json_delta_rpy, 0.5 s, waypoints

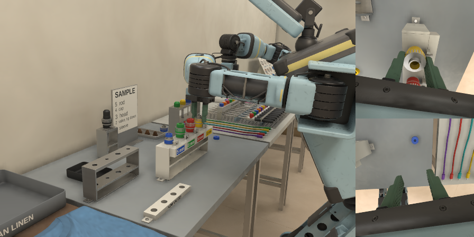R 423 -310 244, 0 0 -100, 0 -100 0, 44. L 487 -89 155, 0 0 -100, -95 32 0, 37. Base. Camera 136 1186 501, 32 -91 -26, -94 -33 2

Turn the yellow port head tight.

{"right": {"position": {"x": -0.2, "y": 0.1, "z": 0.2}, "rotation": {"roll": -0.1, "pitch": -0.1, "yaw": 0.0}}, "left": {"position": {"x": 0.0, "y": -0.1, "z": -1.2}, "rotation": {"roll": 0.4, "pitch": 0.4, "yaw": -40.6}, "grip": 0.24}, "base": {"forward": 0.1, "left": 0.2, "turn_left": 0.0}}
